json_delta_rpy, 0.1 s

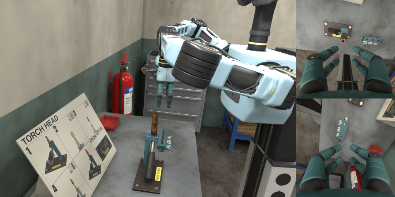R 360 -208 299, 0 0 -100, 99 17 0, 19, tips 19 -18 131, 19 18 131, -19 18 131, -19 -17 131. L 367 20 294, -1 0 -100, 0 -100 0, 33, tips 19 25 131, 19 -25 131, -19 -25 131, -19 25 131. Base. Camera 435 858 602, -1 -94 -34, -100 -1 7

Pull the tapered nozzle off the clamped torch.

{"left": {"position": {"x": 1.2, "y": 1.2, "z": -4.2}, "thumb": {"thumb_x": 0.0, "thumb_y": -1.4, "thumb_z": -0.2}, "index": {"index_x": 0.0, "index_y": 1.7, "index_z": -0.2}, "middle": {"middle_x": 0.0, "middle_y": 1.7, "middle_z": -0.2}, "ring": {"ring_x": 0.0, "ring_y": -1.7, "ring_z": -0.2}}}
